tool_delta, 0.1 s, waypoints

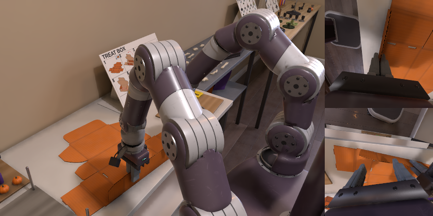R 50 614 777, -19 98 -8, -25 -13 -96, 76. L -70 678 650, -1 100 1, -75 -1 67, 7. Base. Camera 1526, 2 53 85, 100 -4 0

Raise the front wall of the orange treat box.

R515492498503501521500 L500499504501499499493 B500501500
